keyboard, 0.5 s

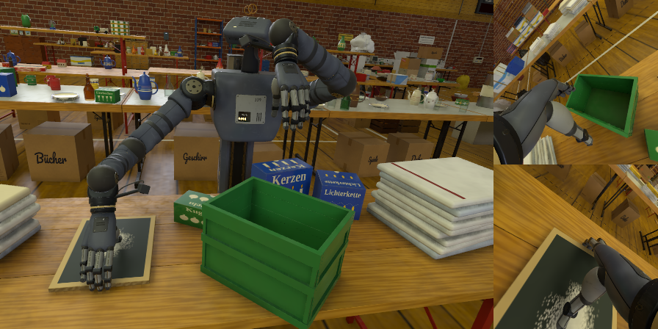R -301 566 663, 5 99 10, 16 9 -98, 96, tips 15 -36 106, 21 131 106, 4 131 107, -13 131 104, -31 124 85. L 99 180 774, 0 100 0, -21 0 98, 96, tips 15 12 123, 21 -106 124, 4 -106 125, -13 -107 122, -28 -104 102. Camera 571, 3 37 93, 100 -7 0

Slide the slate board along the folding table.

R> a24 w112
